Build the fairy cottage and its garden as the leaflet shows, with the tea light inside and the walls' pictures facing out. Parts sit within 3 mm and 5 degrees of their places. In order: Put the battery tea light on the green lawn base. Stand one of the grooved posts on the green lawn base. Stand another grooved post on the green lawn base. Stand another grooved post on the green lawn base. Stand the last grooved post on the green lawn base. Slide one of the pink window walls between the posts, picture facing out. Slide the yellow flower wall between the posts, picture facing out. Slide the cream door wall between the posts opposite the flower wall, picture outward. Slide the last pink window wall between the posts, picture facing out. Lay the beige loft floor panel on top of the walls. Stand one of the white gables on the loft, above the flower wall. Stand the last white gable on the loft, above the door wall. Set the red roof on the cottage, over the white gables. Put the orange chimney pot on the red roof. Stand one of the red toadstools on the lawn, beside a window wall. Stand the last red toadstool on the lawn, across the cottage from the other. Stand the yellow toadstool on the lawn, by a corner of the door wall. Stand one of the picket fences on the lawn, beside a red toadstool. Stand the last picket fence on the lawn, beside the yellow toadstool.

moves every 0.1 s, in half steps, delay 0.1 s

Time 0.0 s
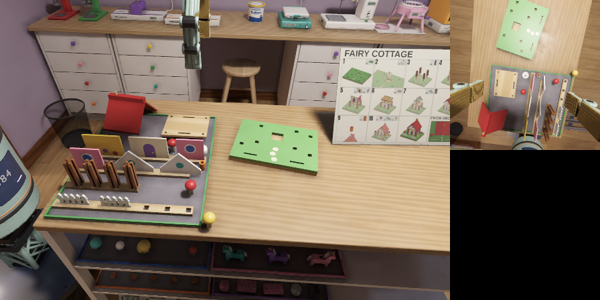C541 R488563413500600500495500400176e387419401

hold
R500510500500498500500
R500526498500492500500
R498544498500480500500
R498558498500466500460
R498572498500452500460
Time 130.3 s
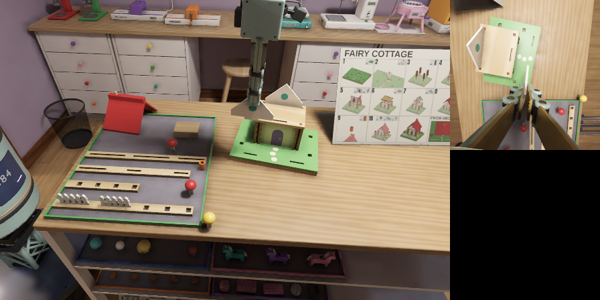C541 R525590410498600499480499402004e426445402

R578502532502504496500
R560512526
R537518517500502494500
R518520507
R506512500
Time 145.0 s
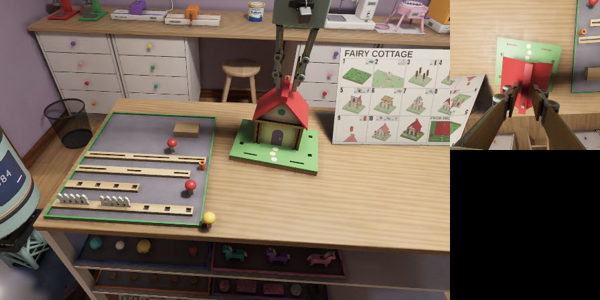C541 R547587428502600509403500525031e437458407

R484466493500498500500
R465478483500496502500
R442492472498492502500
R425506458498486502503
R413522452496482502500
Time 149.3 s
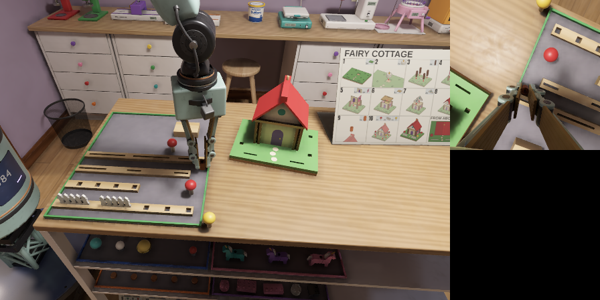C541 R488632394500600500402500479017e427447394

R525446516
R542430529500504502500
R559420540500506502500
R569416549500508502500
R576416554502508500500
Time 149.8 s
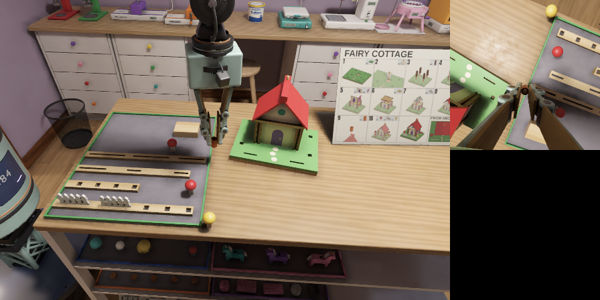C541 R498614402500600499401500483017e421441397

R580416556502508498500
R580418558502508498500
R582420558500508498500
R584424558500508498500
R586428560502508498500
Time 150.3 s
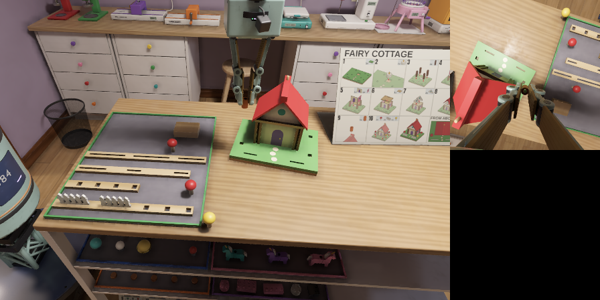C541 R520591417500600499400499491017e421442405

R588432563502506498500
R586438560502506498500
R582450558500508498500
R572468551
R561486543502504496500
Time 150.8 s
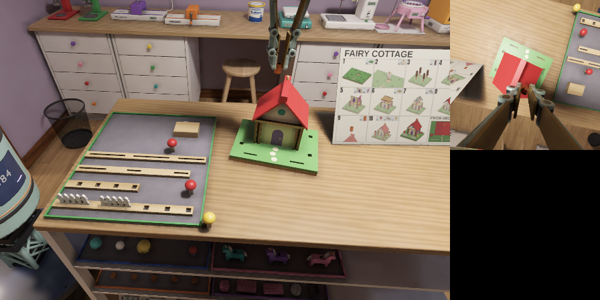C541 R542573432499600499400498498017e431452413

R540506527502502496500
R521516514
R510514507
hold
hold
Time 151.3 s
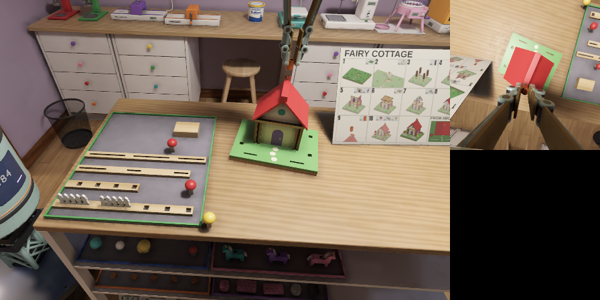C541 R550575437500600499400500499017e438460416

hold
R500510500
R500518500
R500524500
R500520500
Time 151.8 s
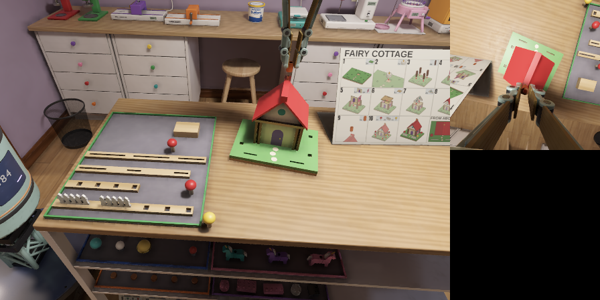C541 R549577437500600500400500499017e438460416

R500516500
R500510500
R500508500
R500508500
R500510500
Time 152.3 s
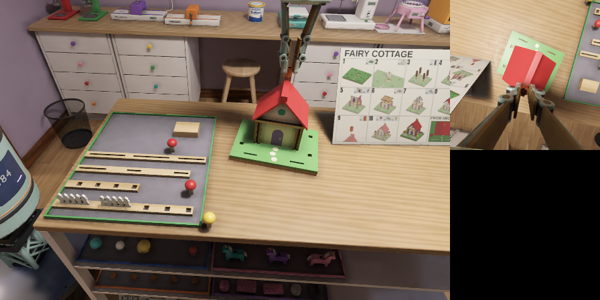C541 R549581437500600500400500499017e439461416

R500512500
R500512500
R500510500
hold
hold
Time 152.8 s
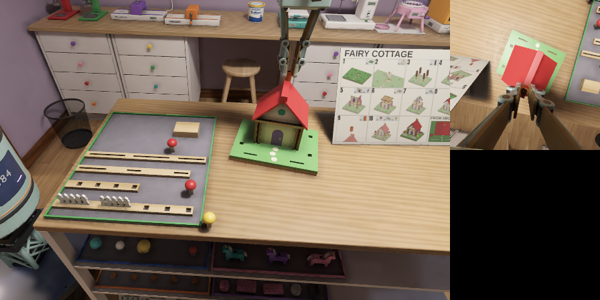C541 R549583437500600500400500499017e439462416

R500502500500500500513
hold
hold
hold
hold
hold
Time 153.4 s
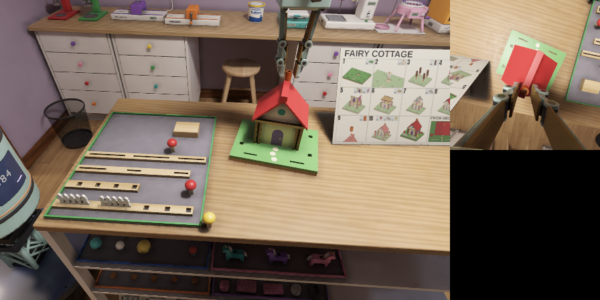C541 R549584437500600500400500499030e439462416

R500486500
R498472500
R492462493
R487468485500496500500
R470478468500488500500
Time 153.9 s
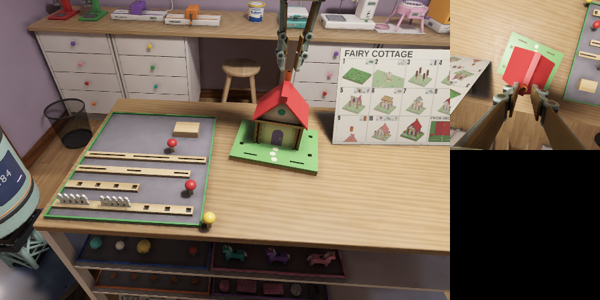C541 R548578437500600500400500498030e438460416

R451488450500480502516
R433502431500470502500
R425520422500462502500
R420530420500460502500
R422536420500460502500
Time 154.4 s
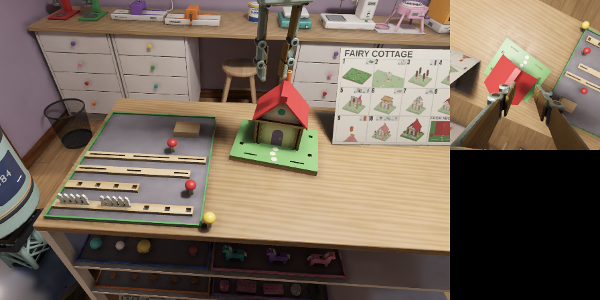C541 R532579420501600500404501472046e427447408

R421542422500458502500
R423546422498458502500
R425548424498460504500
R425552426498460504500
R425554426498458504500
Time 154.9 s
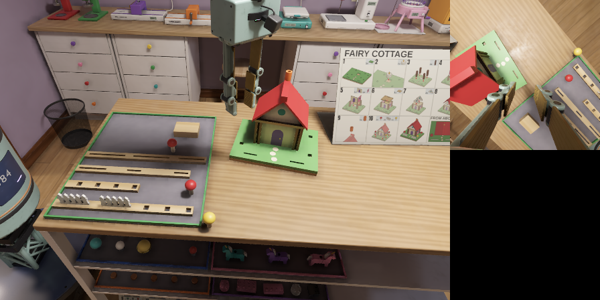C541 R511591399501600501422502438046e416437397

R425556426498458502500
R429560427498458502500
R431560431498460502500
R434560437498462504500
R440558444496466504500
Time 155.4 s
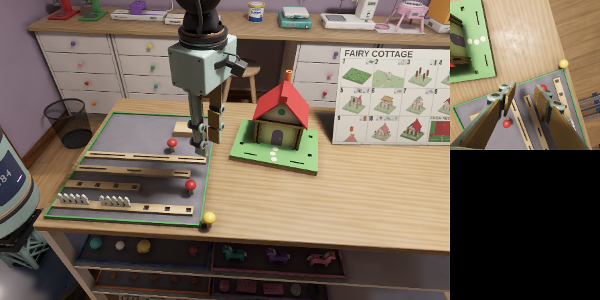C541 R492607380501600502452502412046e413434386

R453554454496474502500
R466548467498484502500
R483538481498492502500
R493528491
R496512498
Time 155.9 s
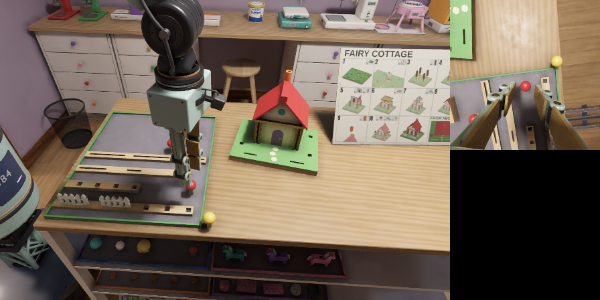C541 R482620371500600501469501405046e416438379

R500504500
hold
hold
R500512500
R500524500
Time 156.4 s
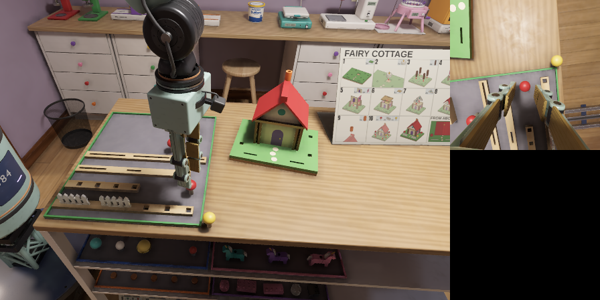C541 R482621371500600500469500405046e417439379

R502534500
R502532500
R500526500
R498518500
R500508500
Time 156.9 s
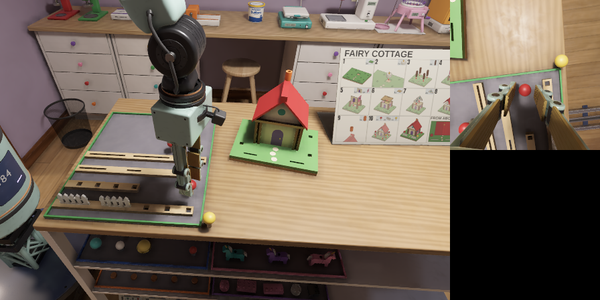C541 R482629371499600500469500405046e423443378

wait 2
R500500500500500500460
R500500500500500500460
R500500500500500500460
R498500500500500500460
R500500500500500500471
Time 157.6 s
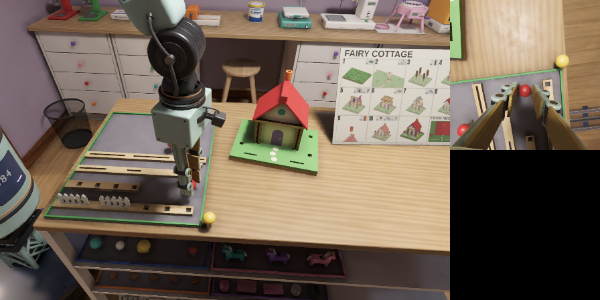C541 R482630371500600500469500405029e423444378

hold
hold
hold
R500490502
R502478502
R510464503
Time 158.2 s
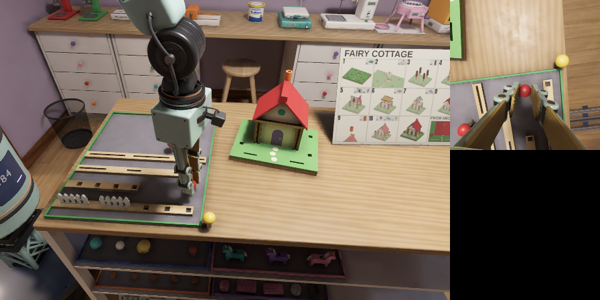C541 R482629371500600500469500405028e423443378

R524456508
R551448516500498502500
R581444522
R603448523
R615454524500498500500
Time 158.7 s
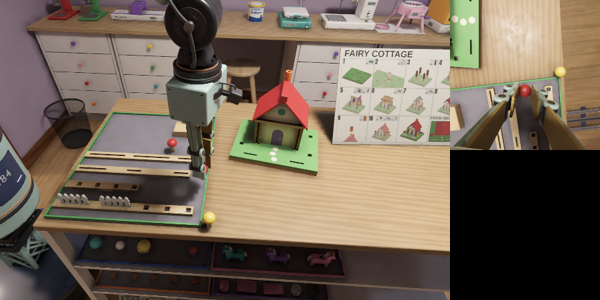C541 R493617374499600500469500405028e420440382

R621460525
R623464525500498496500
R622468527500498494500
R622474529
R624478535500498494500
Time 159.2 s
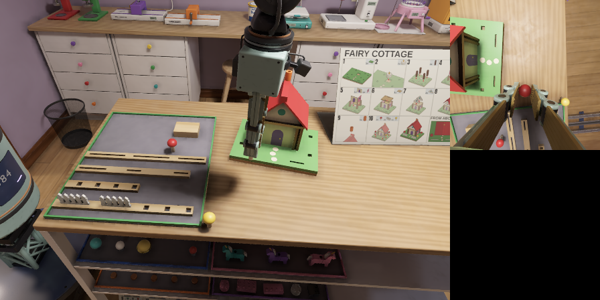C541 R524605380497600500471499404028e431451386

R622482539
R619486549500498496500
R616492559
R607500572500498494500
R596508583
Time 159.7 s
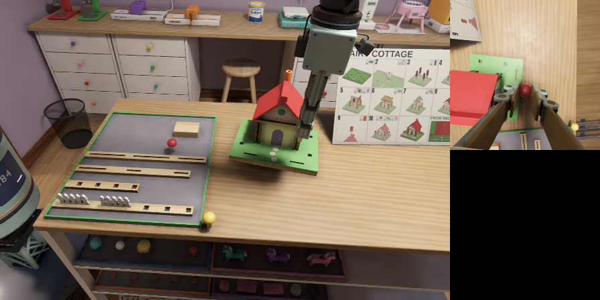C541 R556599392497600500472499404028e449471392

R581522596500498494500
R563536605
R539552605502496496500
R519562598
R505568573
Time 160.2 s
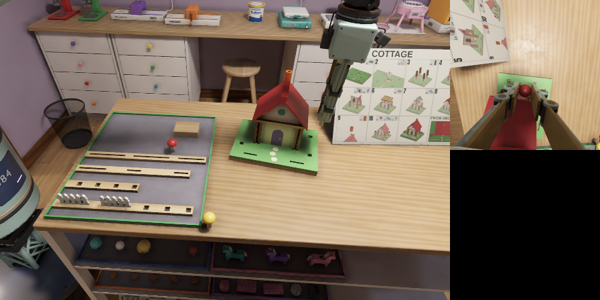C541 R575605417498600499474499403028e462495407

R497564548502500496500
R494550526
R497536512
R498518502
hold
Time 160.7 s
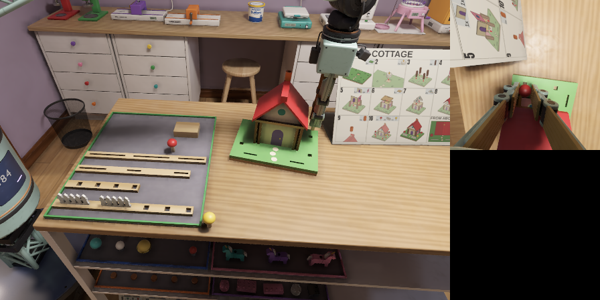C541 R575620429499600500475500403028e464501414

hold
hold
hold
hold
R500510500
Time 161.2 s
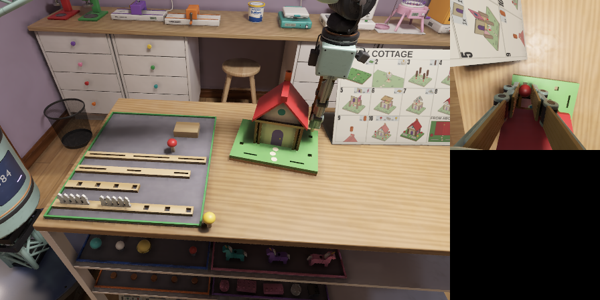C541 R575620429500600500475500403028e464500413

R500518500
R502524500
R500520500
R500516500
R500510500
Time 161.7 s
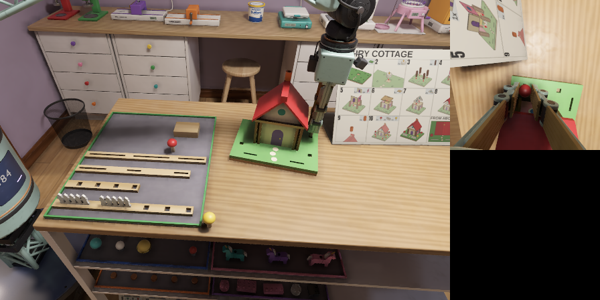C541 R575625429499600500475500403028e465503413

R500508500
R500510500
R500510500
R500510500
R500508500
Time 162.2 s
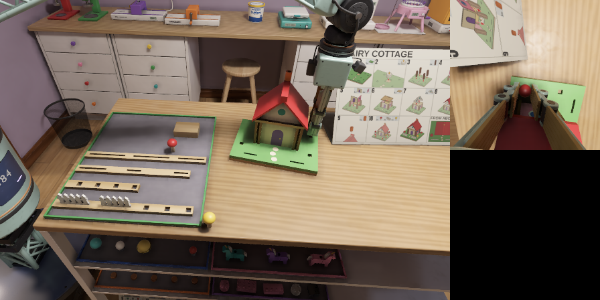C541 R575628429499600500475500403028e465504413

R500508500
hold
hold
R500504500500500500514
hold
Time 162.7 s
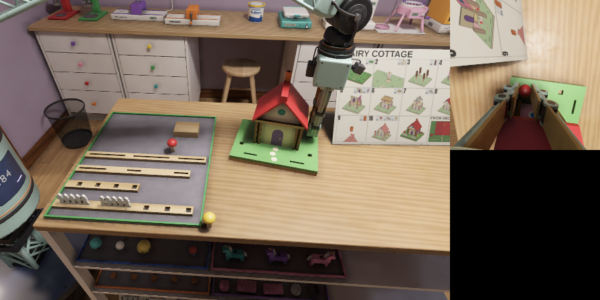C541 R575628429500600500475500403028e465504414

hold
hold
hold
hold
hold
R500484500
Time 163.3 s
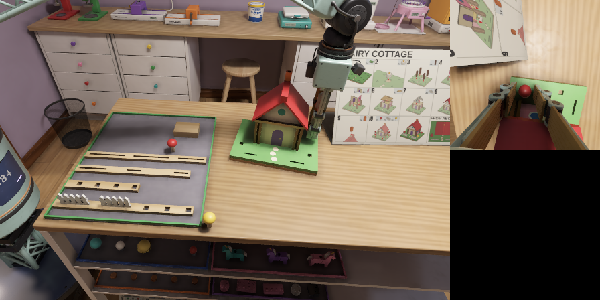C541 R575629429500600500475500403043e465504414

R500468500
R504454498
R508450497
R511436491
R507420484500498500504
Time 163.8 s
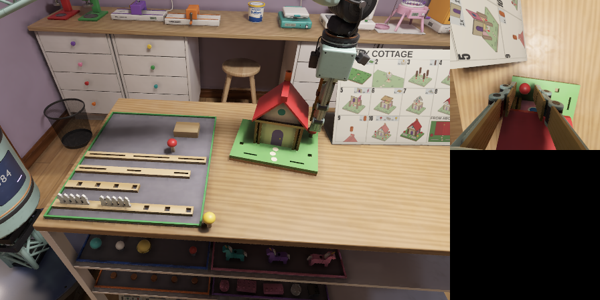C541 R576620429500600500475500403043e464501413

R491406479500496500500
R470396478500494502500
R447394478
R429404477498496502500
R413418478498494502500
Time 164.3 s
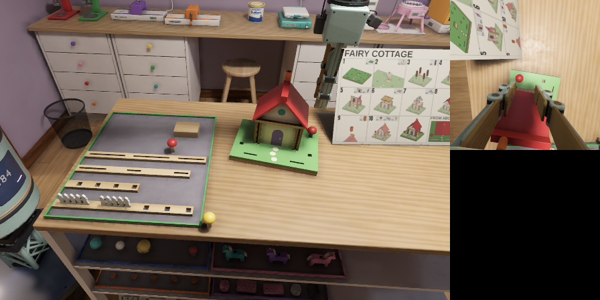C541 R571595424501600500478501402047e456484409

R403432481
R393458482500496504500
R385480486500494504500
R381508487
R380526489500496506500
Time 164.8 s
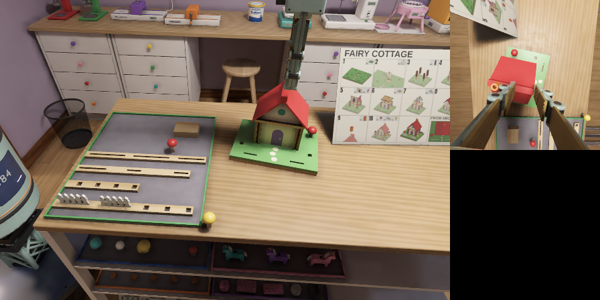C541 R544581419502600500483501401047e433453406

R384540492500494506500
R384546492500494506500
R384548492500496506500
R386550492500496506500
R388550494500496506500
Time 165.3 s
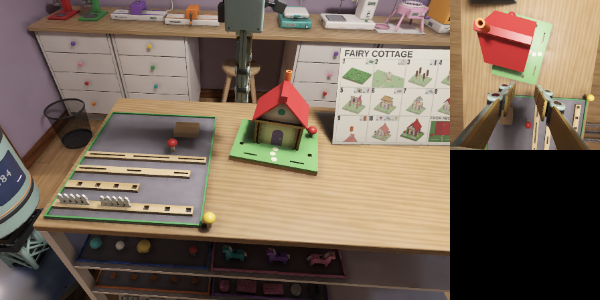C541 R512591416502600500487500401047e416437405

R388552492500494504500
R388552492500494504500
R388552492500496504500
R398554493500496504500
R406556493500496506500
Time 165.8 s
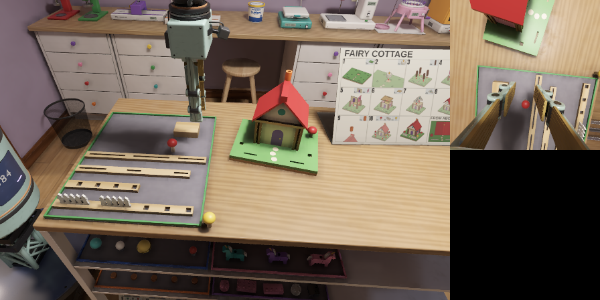C541 R482605414502600500492500400047e405430404

R426556495
R446552496500498504500
R470542498
R488530499
R498516500
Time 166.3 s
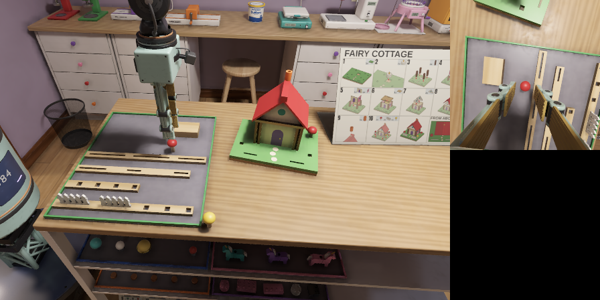C541 R464619413501600500494500400047e407431405

hold
hold
hold
R500512498
R500524498
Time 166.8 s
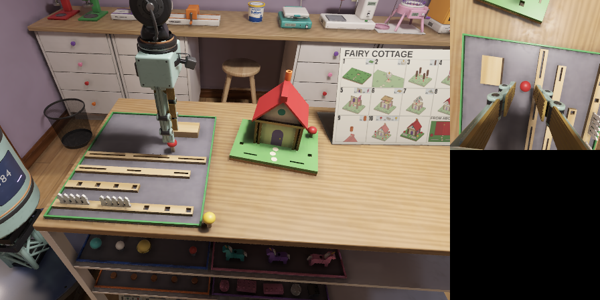C541 R464621413500600500494500400047e409432405

R500532500
R500530500
R500526500
R500520500
hold
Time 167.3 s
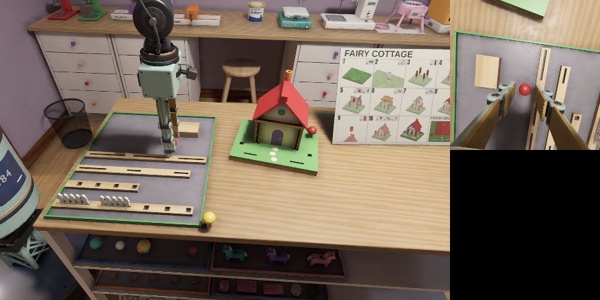C541 R464629413500600500494500400047e415437406

R500502500
hold
R500500500500500500460
R500500500500500500460
R502500500500500500460
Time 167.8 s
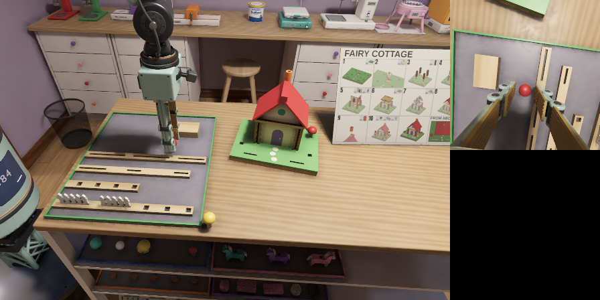C541 R464630413500600500494500400047e416438406

R502500500500500500460
hold
hold
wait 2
R500490500
R500480500
